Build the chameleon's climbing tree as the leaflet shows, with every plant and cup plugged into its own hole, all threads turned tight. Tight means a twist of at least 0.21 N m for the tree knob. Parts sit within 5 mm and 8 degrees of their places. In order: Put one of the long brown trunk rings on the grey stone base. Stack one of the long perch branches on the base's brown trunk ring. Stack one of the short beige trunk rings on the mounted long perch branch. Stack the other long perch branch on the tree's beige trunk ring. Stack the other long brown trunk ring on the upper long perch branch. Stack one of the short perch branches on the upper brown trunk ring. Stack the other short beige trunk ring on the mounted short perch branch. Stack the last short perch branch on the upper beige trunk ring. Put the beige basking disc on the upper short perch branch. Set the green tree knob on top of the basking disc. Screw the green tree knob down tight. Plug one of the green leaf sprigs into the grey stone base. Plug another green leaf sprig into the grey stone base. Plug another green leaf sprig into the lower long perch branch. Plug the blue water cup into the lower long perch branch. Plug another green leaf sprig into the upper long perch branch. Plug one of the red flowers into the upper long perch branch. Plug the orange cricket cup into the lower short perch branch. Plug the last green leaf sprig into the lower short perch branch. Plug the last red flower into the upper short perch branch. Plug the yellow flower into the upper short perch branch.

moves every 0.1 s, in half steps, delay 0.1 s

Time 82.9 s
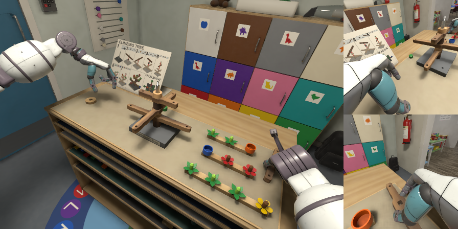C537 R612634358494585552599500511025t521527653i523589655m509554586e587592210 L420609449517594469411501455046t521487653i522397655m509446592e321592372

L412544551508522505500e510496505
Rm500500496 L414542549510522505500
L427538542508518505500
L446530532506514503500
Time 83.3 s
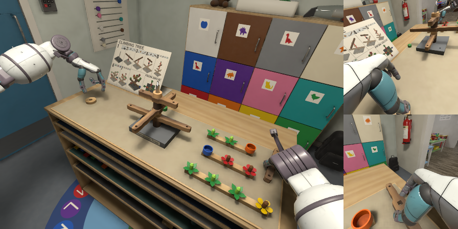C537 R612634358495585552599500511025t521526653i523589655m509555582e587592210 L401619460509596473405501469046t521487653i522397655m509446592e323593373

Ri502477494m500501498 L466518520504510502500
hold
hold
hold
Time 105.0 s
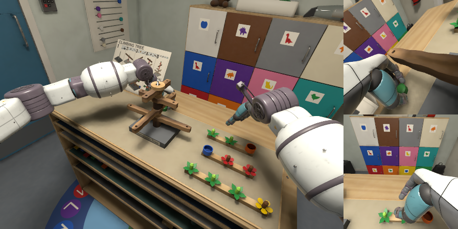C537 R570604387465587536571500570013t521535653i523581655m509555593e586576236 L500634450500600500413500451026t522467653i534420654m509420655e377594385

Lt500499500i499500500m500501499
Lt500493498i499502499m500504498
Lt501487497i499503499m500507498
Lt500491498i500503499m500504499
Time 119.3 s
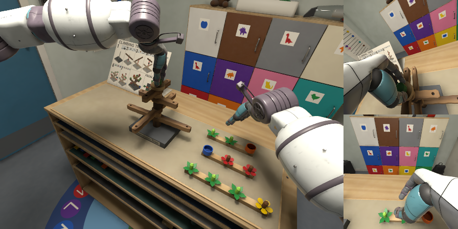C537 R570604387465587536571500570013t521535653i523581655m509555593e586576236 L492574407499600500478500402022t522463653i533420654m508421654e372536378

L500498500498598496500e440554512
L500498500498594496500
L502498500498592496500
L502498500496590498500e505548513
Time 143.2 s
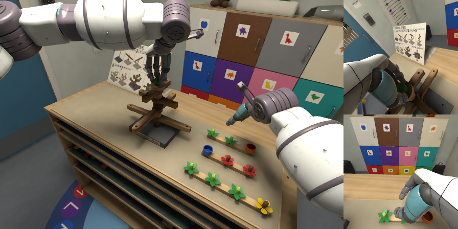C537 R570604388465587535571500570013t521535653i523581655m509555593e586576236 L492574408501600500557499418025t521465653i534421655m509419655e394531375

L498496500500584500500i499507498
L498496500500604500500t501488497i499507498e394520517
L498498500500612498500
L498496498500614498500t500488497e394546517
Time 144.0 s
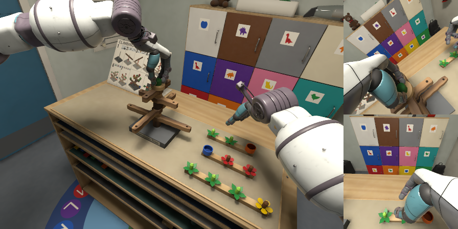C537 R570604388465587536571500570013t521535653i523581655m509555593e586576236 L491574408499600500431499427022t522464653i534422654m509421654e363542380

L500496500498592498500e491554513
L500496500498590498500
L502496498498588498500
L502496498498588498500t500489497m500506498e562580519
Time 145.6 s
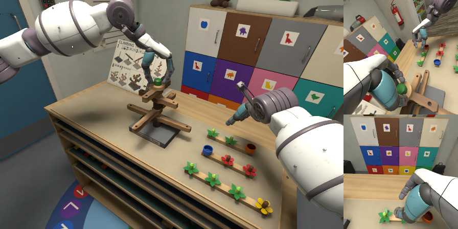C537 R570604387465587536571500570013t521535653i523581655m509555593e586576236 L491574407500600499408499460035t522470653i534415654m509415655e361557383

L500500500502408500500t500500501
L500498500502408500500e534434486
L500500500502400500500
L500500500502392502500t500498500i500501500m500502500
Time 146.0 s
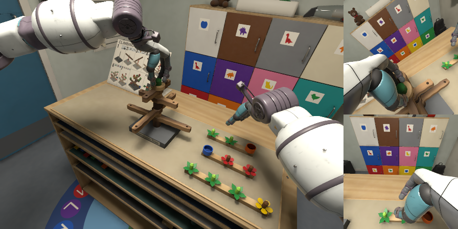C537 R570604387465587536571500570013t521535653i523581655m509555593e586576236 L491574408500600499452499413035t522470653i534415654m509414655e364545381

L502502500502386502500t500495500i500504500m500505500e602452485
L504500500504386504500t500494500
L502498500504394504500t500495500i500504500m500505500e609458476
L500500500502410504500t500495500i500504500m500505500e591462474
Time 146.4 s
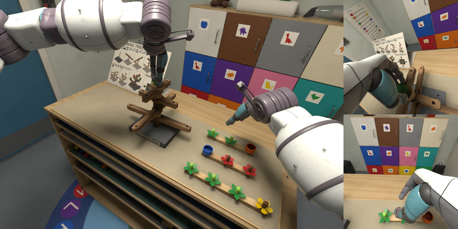C537 R570604387465587536571500570013t521535653i523581655m509555593e586576236 L492574407501600499528498404027t522466654i534418654m509419655e382536378

L498496500502444502500t500500499i500505500m500501500
L498498500502482502500t500498499i499500500m500501499
L498500500502530502500t501493498i499502499m500504498
L498500500502568502500t501488498i499503499m500506498e437500509
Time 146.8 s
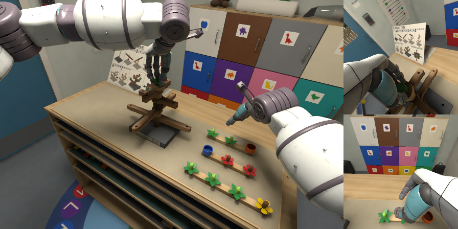C537 R570604388465587536571500570013t521535653i523581655m509555593e586576236 L492574408501600499555499417025t521465653i534420655m509419655e394532375

L498498500500596500500t501490498m500504499
L498498500500608498500t501490498i499504499m500505498e392524516
L498500502498614498500t501490497i499506498
L500498502498612498500t501487496m500507497e402546513
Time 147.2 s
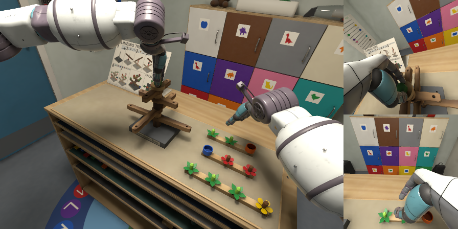C537 R570604387465587536571500570013t521535653i523581655m509555593e586576236 L491574407499600500490500401023t522463653i534419655m509420655e377534378

L500498502498606496500i499507498
L500496500498598496500
L502496500498594496500i499506499e462554512
L502496500498590496500
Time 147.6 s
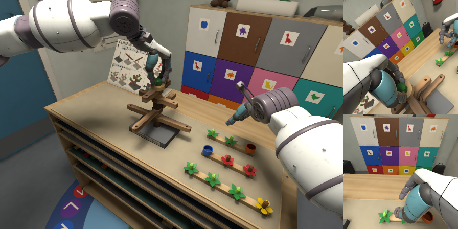C537 R570604388465587536571500570013t521535653i523581655m509555593e586576236 L491574408498600500425499434023t522463653i534420654m509420654e361545380

L502496498498590498500
L502498498498590498500
Re500498500 L504496498498590500500e550566518
L502496498498588500500t500491498i500503499m500504499e576576518
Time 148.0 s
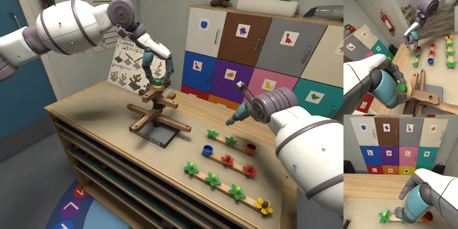C537 R570604388465587535571500570013t521535653i523581655m509555593e586575236 L491574408500600501400500493023t522464653i534421655m509421654e361555383

L502498496498588500500t500498500i500501500m500501500
L502496496498578500500t500501500i500499500m500499500
L502496496500546502500
L500498496500516502500i500499500m500498500
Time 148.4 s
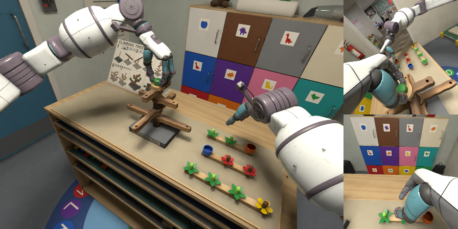C537 R570604388465587536571500570013t521535653i523581655m509555593e586576236 L492574408501600500412501548026t522467654i534420655m509420655e376567386

Lt499499499i500498500m500498500
Lt499501499i500496500m500496500
L502502500t499502499i500496500m500496500
L502502500500500502500t499503500m500497500
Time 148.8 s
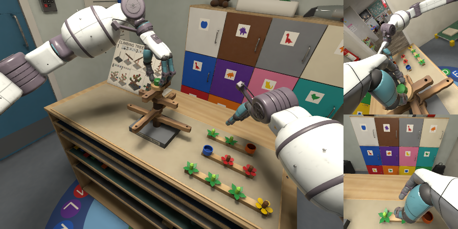C537 R570604387465587536571500570013t521535653i523581655m509555593e586576236 L491574408501600500414501550030t522468653i534417655m509417654e378567385

Lt500501500
hold
L500500500500504500500i500499500
L500500500500498500500
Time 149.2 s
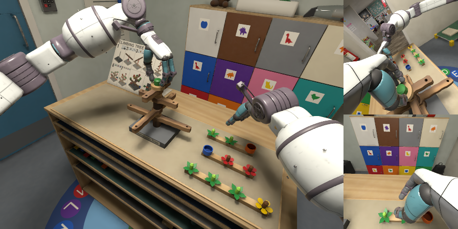C537 R570604387465587536571500570013t521535653i523581655m509555593e587576236 L492574408500600500414500551034t521470653i534415655m509415654e379567385

L500500500500468500500m500499500
L498500500500436500500t500500501
L496498500500416500500e424478496
L498498498500408500500
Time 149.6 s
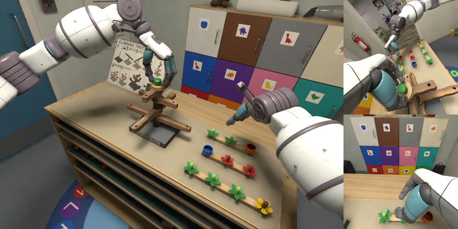C537 R570604388465587536571500570013t521535653i523581655m509555593e586576236 L492574408499600500403499524035t521470653i534414655m509414655e373567386

L500498498502406498500
L500502498502406498500
L500500500502406498500e481454490
L500498500500406500500
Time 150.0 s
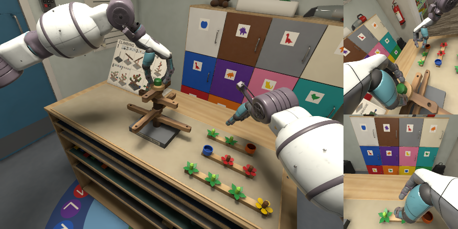C537 R570604387465587536571500570013t521535653i523581655m509555593e586576236 L491574407499600499409499458035t521469654i534414655m509414655e362560384

L500498500502404500500
L502498500502400500500e545446491
L502500500502398500500
L502498500502396502500t500498500i500501500m500501500
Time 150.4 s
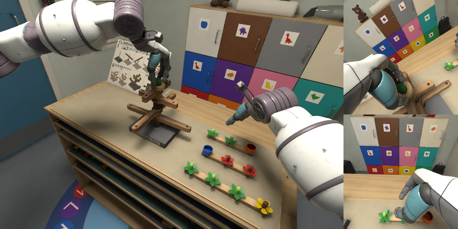C537 R570604387465587536571500570013t521535653i523581655m509555593e587576236 L491574408501600499457499410035t521469654i534414655m509414655e366550382

L500500500502396502500t500495500i500505500m500504500e592454486
L502500500502398504500t500494500m500505500e594428472
L500498500504404504500t500494500i500506500m500505500e587414461
L500496500504414504500t500499500i500506500m500505500
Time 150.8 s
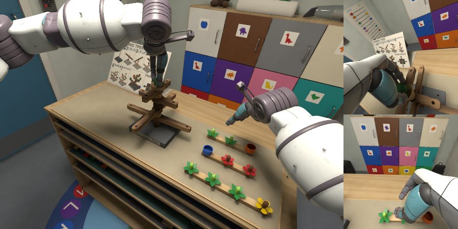C537 R570604388465587535571500570013t521535653i523581655m509555593e586576236 L492574408501600498528498404027t521465654i534419655m509418655e383540379

L500496500502442502500t501498499i500501499m500501499e557468478
L500500502t501493498i499504499m500502499
L498498500502518502500t502487497i499505498m500505498
L496498500500558502500t502484496i499507498m500506498
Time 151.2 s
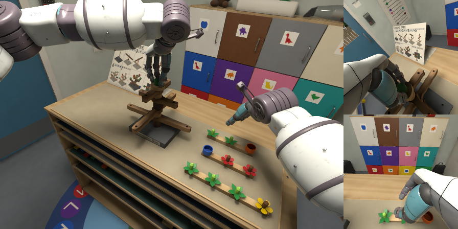C537 R570604388465587536571500570013t521535653i523581655m509555593e586576236 L492574408500600500554500416024t521464653i534420655m509420654e393531375

L498498500500590500500e412510515
L498498502500608498500i499508498m500506498
L498496502500614498500e389538518
L498496502498612498500e398544515
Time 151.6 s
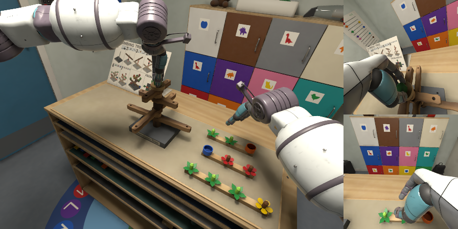C537 R570604387465587536571500570013t521535653i523581655m509555593e586576236 L492574407499600500496500400022t522463653i534420655m509420654e379534377

L500496502498608498500
L500496500498602496500
L500496500498596496500e451554511
L502496500498592496500
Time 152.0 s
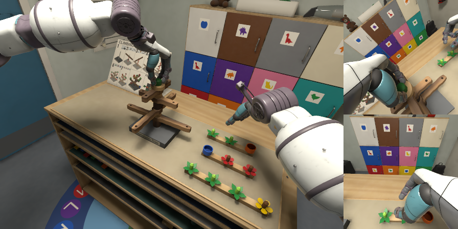C537 R570604388465587536571500570013t521535653i523581655m509555593e586576236 L491574408498600500429499430022t522463653i534420655m509420654e362544380

L502496500498590498500
L502496500498590498500
L504496498498590498500e540562516
L504496496498590498500t498488497i499506498m500504498e570580520
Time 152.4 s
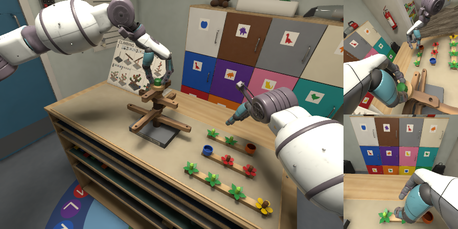C537 R570604388465587535571500570013t521535653i523581655m509555593e586576236 L491574408499600501401499487022t524463653i534420655m508421654e361555383

L502496496498590500500t498495499i499502500m500501500
Re500498500 L500500498500470500500t499500500i500499500m500499500e475470493
Lt497501500m500499500
Li501498500m500498500
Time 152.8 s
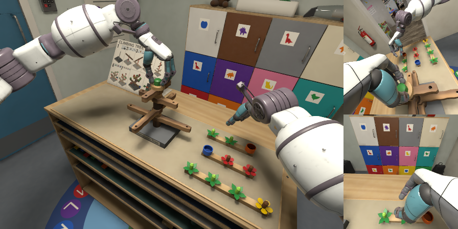C537 R571605388465587535571500570013t521535653i523581655m509555593e586576236 L492574408498600501401498510025t526466654i534420655m508421654e370564385

L498500500500488498500t499500500i500498500m500498500
Lt500502500i500497500m500499500
Lt498496500i499503500m501500500
L500500498500502500500t497497499i499506500
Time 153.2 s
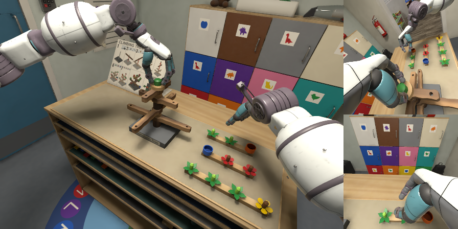C537 R570604388465587535571500570013t521535653i523581655m509555593e586576236 L491574408499600501400499498029t524467654i534417655m508418655e364559384

L498498498500504500500t498498499
Lt499497499i500501500m500501500
L500500502500504500500t501482495i499508497m500508497
L500500500500516500500t503471491i498513495m499512495
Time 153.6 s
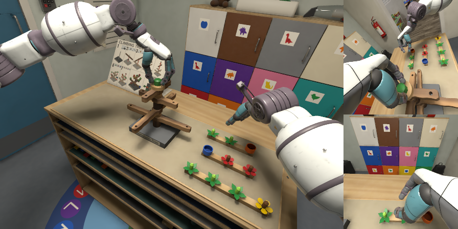C537 R570604387465587536571500570013t521535653i523581655m509555593e586576236 L491574408500600501400500500026t522466653i534421655m509418655e364559384

L500498500500528500500t503469490i498515495m499513495
L500498500500534500500t503467488i497516494m499514494
L502498500500536500500t502464486i497518494m500515494
L502498498500536500500t501463485i497520493e534504504
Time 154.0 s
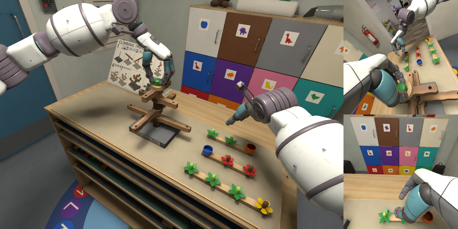C537 R570604388465587535571500570013t521535653i523581655m509555593e586576236 L491574408500600502402500519021t526462653i534421655m508421653e367561385

L500498498498534500500t499463485
L500498496500522500500
hold
hold
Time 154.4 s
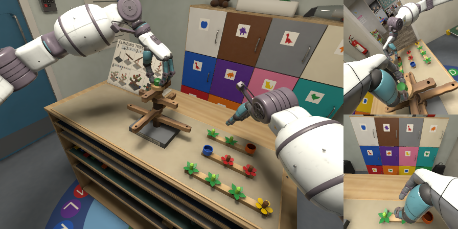C537 R570604388465587535571500570013t521535653i523581655m509555593e587576236 L491574408500600502407500537020t527462653i534421655m509422654e372563385

Lt497464485
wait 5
L500498498500500500500
Lt496464485
hold
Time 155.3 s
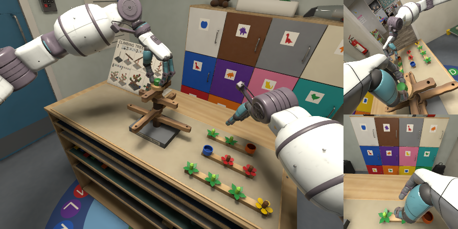C537 R570604388465587535571500570013t521535653i523581655m509555593e587576236 L491574408500600502407500536020t526462653i534421655m509422654e372563385

hold
L500500500500500500500
hold
Lt495464485
hold
Lt498468488i498518494m499512495
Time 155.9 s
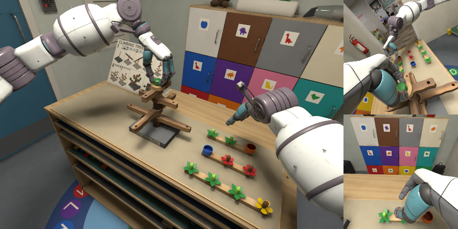C537 R570604387465587536571500570013t521535653i523581655m509555593e587576236 L491574408500600502406500535020t526462653i534421655m509422654e372563385

Lt497485496i499508498m500506498
Lt500501500i499500500m501500500
Li500499500m500499500
hold
Lt499500500i500499500m500499500
Lt499501500i500499500m500498500
Lt498506500i499495500m500494500
Lt496509500i500493500m500491500
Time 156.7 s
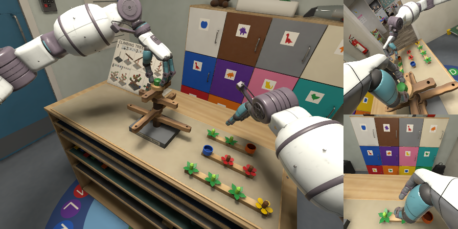C537 R570604387465587536571500570013t521535653i523581655m509555593e587576236 L491574408500600502407500536026t527465654i534418655m509419654e372563385

Lt496507499i500495499m500493500
Lt497503499i500499499m500498500
Lt498500500i500501500
hold
hold
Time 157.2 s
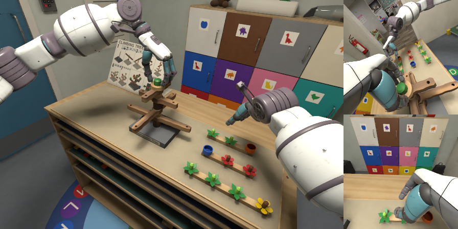C537 R570604387465587536571500570013t521535653i523581655m509555593e587576236 L491574408500600502407500536039t522472653i534413655m509412654e372563385

hold
Re498488498 L500474498500502500500e506478497
L500450498t500501500i500499500m500499501e515466496
L500430502500498500500e515456494
L495440510498490502500
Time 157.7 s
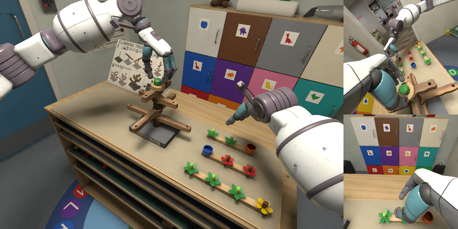C537 R570603388465587536571500570013t521535653i523581655m509555593e586575236 L491569408501600502407500537039t522472653i534413655m509412654e373559384

L491458523500478500500
L486494533500468500500
L482512540500464500500
L482516540500462500500
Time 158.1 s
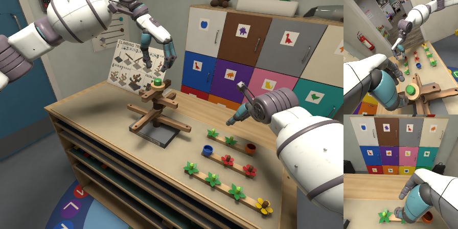C537 R570604387465587536571500570013t521535653i523581655m509555593e586575235 L490561412500600501403499523041t522473653i534412655m509411655e372554383

L482518538500462500500e464498498
L482520536500462500500e460496496
L480522534502462498500e458496495
L479530530502464500500
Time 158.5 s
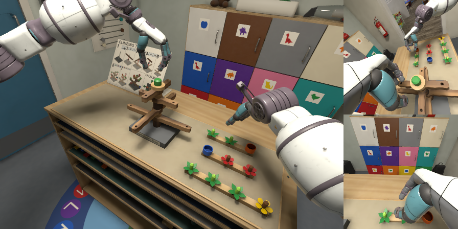C537 R570604387465587536571500570013t521535653i523581655m509555593e586574235 L486565420499600500400499496041t522473653i534412655m509411655e365554383

L475534525500464500500
L476536521500462498500
L470542515500462498500
L469546511500462500500
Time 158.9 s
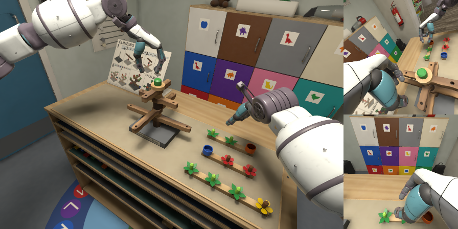C537 R570604388465587536571500570013t521535653i523581655m509555593e586575236 L481572426500600500405500469041t522473653i534412655m509411655e357555382

L467552506500464500500e454510493
L465560504500464500500e451510491
L462564500500462500500e451514491
L458570495500462500500e455516491
